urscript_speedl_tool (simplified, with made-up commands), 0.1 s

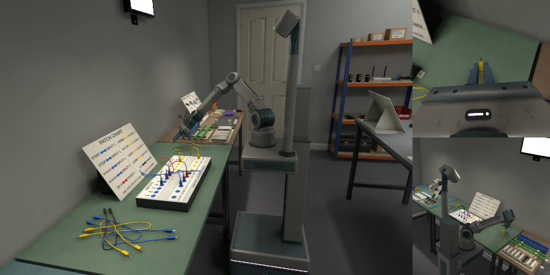R -246 561 1634, -72 66 -20, -27 0 96, 12. Base. Camera 639, -1 32 95, 100 5 0

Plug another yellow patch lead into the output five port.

speedl(in_tool([0.109, -0.041, -0.094, 0.77, -0.61, -0.87]), a=5)
rq_move(255)
set_base([0.000, 0.000, 0.00])
